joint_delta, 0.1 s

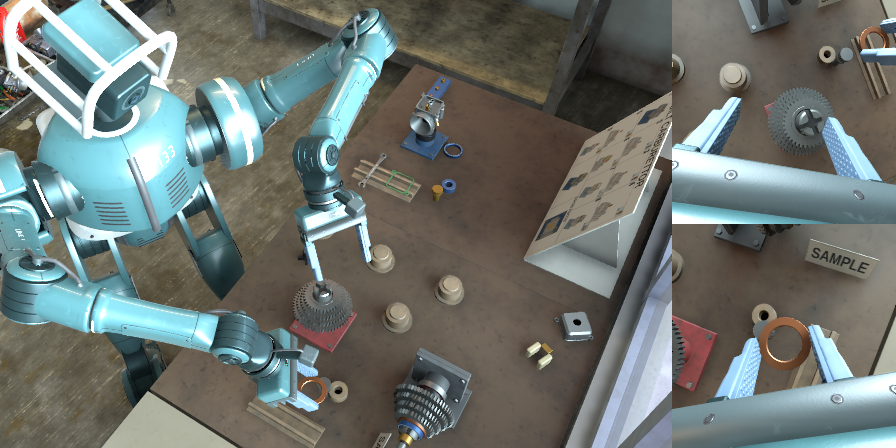R joints 112 0 -118 63 -52 47 -11, 577 110 90, 24 45 -86, 89 -46 1, 50. L joints -21 122 41 126 -80 66 54, 430 255 172, 49 -3 -87, -6 -100 0, 84. Torso joints 258. Base. Camera 1018 -89 1172, -53 30 -79, 49 87 0

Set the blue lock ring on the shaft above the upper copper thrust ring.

R550488523548509511542495 L521488471507471536582500
